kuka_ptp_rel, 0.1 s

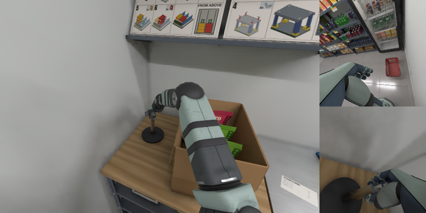R joints 128 31 -17 68 -5 -18 -13, 600 -522 1054, -1 0 -100, 94 -34 -1, 16, tips 9 33 103, 20 61 105, 3 62 105, -10 55 102. L joints 160 -12 -77 79 64 -95 20, 201 475 1459, 36 5 -93, 83 -47 30, 81, tips 13 10 103, 18 -89 104, 3 -89 105, -11 -90 102. Torso joints 821. Base. Head -47 33. Camera 115 -65 1575, 57 -61 -54, -73 -68 0

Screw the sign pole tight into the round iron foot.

R: PTP_REL {A1 0.01, A2 -0.86, A3 0.26, A4 0.63, A5 2.06, A6 0.72, A7 2.17}
R: GRIP(0.7)
